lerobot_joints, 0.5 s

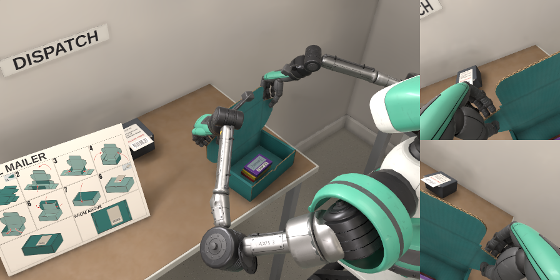R joints 64 44 -56 96 58 -69 44, 576 -138 186, -5 25 -97, 100 8 -3, 11, tips 15 31 124, 21 58 126, 4 58 126, -12 59 122, -28 59 109. L joints 49 34 -39 105 37 -84 55, 553 114 187, 2 -26 -96, -99 -12 2, 13, tips 15 -34 124, 21 -63 125, 4 -61 125, -12 -58 122, -28 -60 110. Torso joints 327. Base. Camera -189 781 1137, 54 -48 -69, -65 -76 1
{"right_j1.pos": 63.7, "right_j2.pos": 44.4, "right_j3.pos": -55.6, "right_j4.pos": 96.1, "right_j5.pos": 58.2, "right_j6.pos": -68.6, "right_j7.pos": 44.5, "right_grip.pos": 12, "right_thumb_x.pos": 15.4, "right_thumb_y.pos": 31.5, "right_thumb_z.pos": 124.1, "right_index_x.pos": 21.0, "right_index_y.pos": 57.9, "right_index_z.pos": 125.6, "right_middle_x.pos": 3.6, "right_middle_y.pos": 57.9, "right_middle_z.pos": 125.5, "right_ring_x.pos": -12.1, "right_ring_y.pos": 58.6, "right_ring_z.pos": 121.9, "right_little_x.pos": -27.5, "right_little_y.pos": 58.6, "right_little_z.pos": 109.4, "left_j1.pos": 48.5, "left_j2.pos": 33.7, "left_j3.pos": -38.7, "left_j4.pos": 105.3, "left_j5.pos": 36.9, "left_j6.pos": -84.1, "left_j7.pos": 55.0, "left_grip.pos": 13, "left_thumb_x.pos": 15.5, "left_thumb_y.pos": -34.1, "left_thumb_z.pos": 124.5, "left_index_x.pos": 20.8, "left_index_y.pos": -62.7, "left_index_z.pos": 124.9, "left_middle_x.pos": 4.4, "left_middle_y.pos": -60.7, "left_middle_z.pos": 125.1, "left_ring_x.pos": -12.3, "left_ring_y.pos": -58.3, "left_ring_z.pos": 121.6, "left_little_x.pos": -28.0, "left_little_y.pos": -59.7, "left_little_z.pos": 109.6, "t1.pos": 326.5, "forward.pos": 0.0, "left.pos": 0.0, "turn_left.pos": 0.0}

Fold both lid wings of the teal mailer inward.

{"right_j1.pos": 62.0, "right_j2.pos": 43.5, "right_j3.pos": -56.8, "right_j4.pos": 105.4, "right_j5.pos": 42.2, "right_j6.pos": -81.7, "right_j7.pos": 76.2, "right_grip.pos": 0, "right_thumb_x.pos": 15.5, "right_thumb_y.pos": 35.3, "right_thumb_z.pos": 124.3, "right_index_x.pos": 21.0, "right_index_y.pos": 50.4, "right_index_z.pos": 125.6, "right_middle_x.pos": 4.5, "right_middle_y.pos": 52.1, "right_middle_z.pos": 124.8, "right_ring_x.pos": -12.3, "right_ring_y.pos": 52.4, "right_ring_z.pos": 121.3, "right_little_x.pos": -27.8, "right_little_y.pos": 51.4, "right_little_z.pos": 109.5, "left_j1.pos": 47.5, "left_j2.pos": 28.6, "left_j3.pos": -41.6, "left_j4.pos": 110.3, "left_j5.pos": 21.6, "left_j6.pos": -100.0, "left_j7.pos": 79.9, "left_grip.pos": 3, "left_thumb_x.pos": 14.5, "left_thumb_y.pos": -36.0, "left_thumb_z.pos": 124.6, "left_index_x.pos": 20.7, "left_index_y.pos": -55.5, "left_index_z.pos": 125.0, "left_middle_x.pos": 4.4, "left_middle_y.pos": -51.2, "left_middle_z.pos": 125.2, "left_ring_x.pos": -12.4, "left_ring_y.pos": -54.8, "left_ring_z.pos": 121.8, "left_little_x.pos": -27.0, "left_little_y.pos": -52.8, "left_little_z.pos": 109.7, "t1.pos": 326.5, "forward.pos": -0.2, "left.pos": 0.0, "turn_left.pos": 0.0}
